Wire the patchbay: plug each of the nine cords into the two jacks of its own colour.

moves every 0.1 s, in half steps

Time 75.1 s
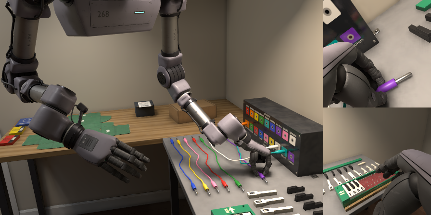C517 R473586418558575533568479429096t515488623i526605624m505606625r484606622l460602603e382540483 L585646496503600492401502487010t514467625i521441626m505443625r489460566l473462559e505555540

Lt501492498i499506498m500502499
Lt502477493i499513496m500507496r500500498l500500498
Lt504465485i498519493m500513492r500500497
Lt505463481i498520491m500515491l500500497
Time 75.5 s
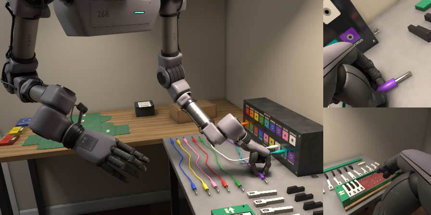C517 R473586418558575533568479429096t515488623i526605624m505606625r484606622l460602603e382540483 L584646496503600491401502487006t514465624i521442626m505445625r489460564l473462558e505555540

Lt506463482i498521491r500500497
Lt506464482r500500497l500500498
Ll500500498
Lm500515492r500500497l500500498
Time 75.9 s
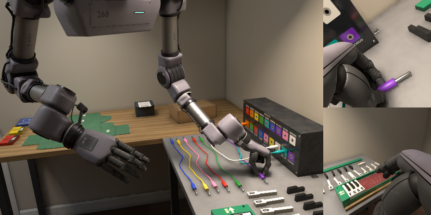C517 R473586418558575533568479429096t515488623i526605624m505606625r484606622l460602603e382540483 L584646496503600491401502487005t513464624i521442626m505445624r489460561l473462555e505555540

hold
L498500502t507464482i498522491r500499497l500499498
L498492502
L500478500500496500500
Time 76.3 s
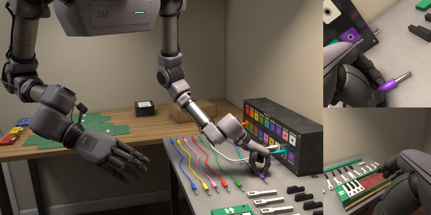C517 R473586418558575533568479429096t515488623i526605624m505606625r484606622l460602603e382540483 L584645496503600491401502487005t513464624i521442626m505445624r488459558l473462553e505555541

L502460500500486500500t505470487i498519493m500513494r500499498l500499498
L502450498500470500500t505473489i499517493m500511495
L500446498500450500500t505471488i498518493m500513494r500499499
L500452498500436502500t506467485i498521491m500515492r500499500l500499499
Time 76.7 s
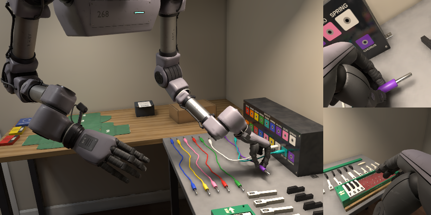C517 R473586418558575533568479429096t515488623i526605624m505606625r484606622l460602603e382540483 L584636496505600492406502467006t513464624i521443627m505445625r488458556l472461551e502555540

L500456498500426502500t506464482i498522490m500516491
L502460500500424500500t507462481i498523490m500517490
L502462502500422500500
L505468503500424502500
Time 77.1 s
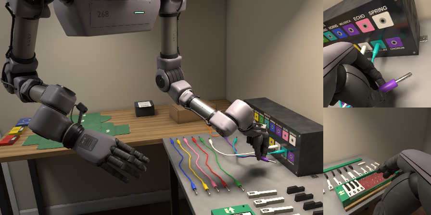C517 R473586418558575533568479429096t515488623i526605624m505606625r484606622l460602603e382540483 L584628496507600494431501428005t512464624i521443627m505445625r488457556l472460550e505557531

L511474504500422502500
L516488507500424502500
L518506509500424502500
L520522508502432502500
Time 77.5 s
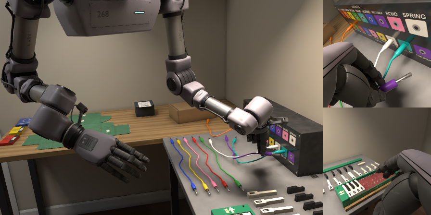C517 R473586418558575533567479429096t515488623i526605624m505606625r484606622l460602603e382540483 L587625497509600498485499401005t513464624i521443627m505445625r488457556l472460550e516558522

L522532506502444500500
L517532505500462500500
L511524504500480500500
L506514501500492500500
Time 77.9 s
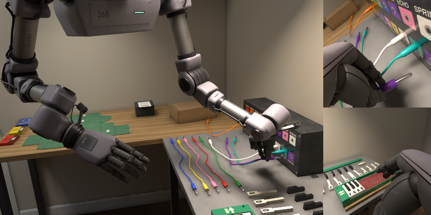C517 R473586418558575533568479429096t515488623i526605624m505606625r484606622l460602603e382540483 L591631499509600501515500401005t513464624i521443627m505445625r488457556l472460550e526557515

L502508500t507465483i498522490m500516491
Lt505472489i499518493m500513494
hold
Lt505471488m500513493
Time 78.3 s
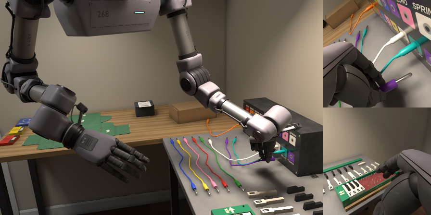C517 R473586418558575533568479429096t515488623i526605624m505606625r484606622l460602603e382540483 L591632499509600501516500401005t512464625i521443627m505445626r488457556l472460550e527557514

L504500501
L515500501
L525500503500498500500
L536500505500496500500
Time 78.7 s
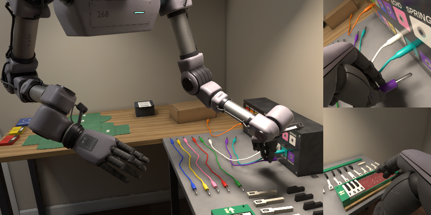C517 R473586418558575533568479429096t515488623i526605624m505606625r484606622l460602603e382540483 L593632499509600501517500401005t512464625i521443627m505445626r488457556l472460550e529556514

L538500507
L536500505
L527500505
L525498503
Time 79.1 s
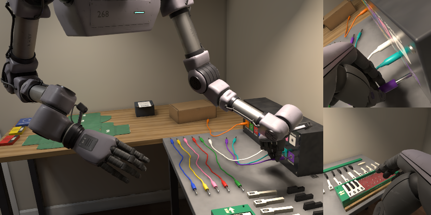C517 R473586418558575533568479429096t515488623i526605624m505606625r484606622l460602603e382540483 L600632500509600502518500402005t512464625i521443627m505445626r488457556l472460550e535554512

L523498502500500498500
L516498501
L509500502
Lt506467486i498521492m500515492
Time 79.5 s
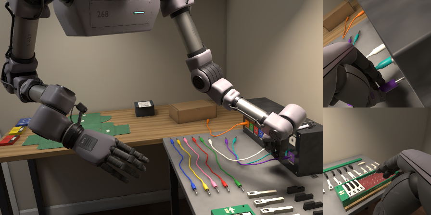C517 R473586418558575533568479429096t515488623i526605624m505606625r484606622l460602603e382540483 L603632500509600502518500402005t512464625i521443627m505445626r488457556l472460550e538554511

Lt507464483i498522491m500517491
Lt508461480i498524489m500518489
hold
Lt509456475i498527487m500521487
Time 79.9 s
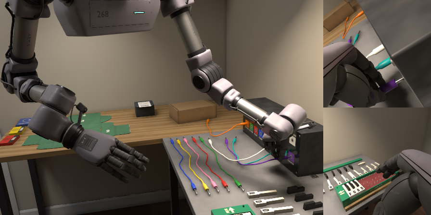C517 R473586418558575533568479429096t515488623i526605624m505606625r484606622l460602603e382540483 L604632501509600502518500402005t512464625i521443627m505445626r488457556l472460550e538554511

L508500500t509455474
L511500502i498527486
L511496502
L513494502t511456474
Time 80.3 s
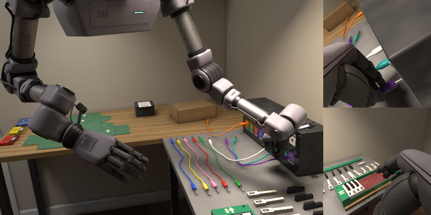C517 R473586418557575533568479429096t515488623i526605624m505606625r484606622l460602603e382540483 L604632501509600502518500402004t511463624i521443627m505445626r488457556l472460550e538553511

L514496499
hold
hold
L506498501
hold
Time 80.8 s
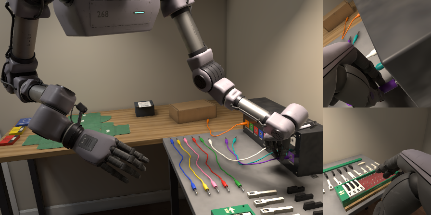C517 R473586418558575533568479429096t515488623i526605624m505606625r484606622l460602603e382540483 L605632501509600502518500402004t511463624i521443627m505445626r488457556l472460550e539553510

hold
L504502499
L500504500
L500504500
L500504500500500500500t509457476i498526488
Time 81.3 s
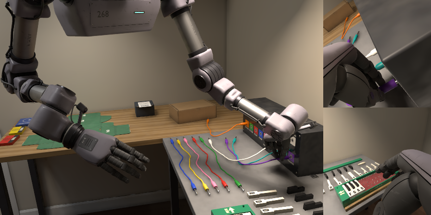C517 R473586418558575533568479429096t515488623i526605624m505606625r484606622l460602603e382540483 L605632501510600502518500402004t512463624i521443627m505445626r488457556l472460550e539553510

Lt507467484i498520491m500514491r500501502l500501502
Lt505489496i500505497m500501497r500501505l501502505
Lt504505500i501494499m500492500r500503507
Lt503507500i501494499m500491500r500502507l500501505
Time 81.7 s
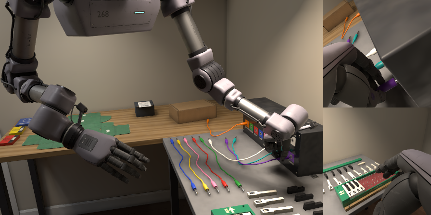C517 R473586418558575533568479429096t515488623i526605624m505606625r484606622l460602603e382540483 L605632500509600501518500402011t514466624i522439626m505441625r489460562l473462555e539553510

Lt503507500i501494499m500492501r500501505l500501505
Lt501505500i500497499m500497500r500500503
Lt500501500i500499500
L496500501500498500500
